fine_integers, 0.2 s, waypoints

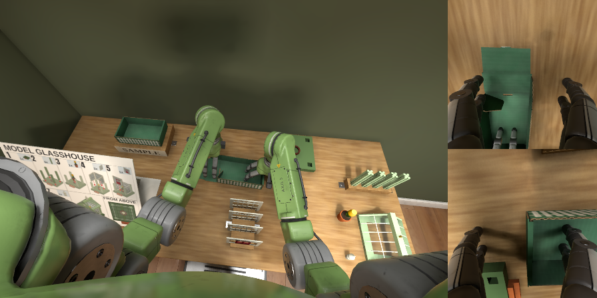R 428 -110 793, 1 0 -100, 3 100 0, 126, tips 18 -74 147, 18 74 146, -18 74 147, -18 -74 147. L 471 105 820, 0 0 -100, 100 -2 0, 126, tips 18 75 146, 18 -74 147, -18 -74 147, -18 74 147. Base. Head 8 60. Camera 96 9 1566, 49 7 -87, 14 -99 0
42840,-11014,79307,465,31332,63,12610,1810,-7429,14718,1842,7407,14630,-1842,7370,14662,-1842,-7367,14716,47053,10509,82036,-22474,-21945,-14,12610,1812,7460,14613,1842,-7372,14674,-1842,-7444,14671,-1842,7388,14677,0,0,0,1395,10480

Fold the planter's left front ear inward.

42688,-11139,78353,550,31395,-552,11716,1779,-7380,14747,1842,6831,14849,-1842,7133,14835,-1842,-7282,14712,44483,11962,81895,-22450,-21928,-22,12610,1812,7369,14655,1842,-7408,14660,-1842,-7495,14672,-1842,7448,14637,13,-1,0,1392,10452
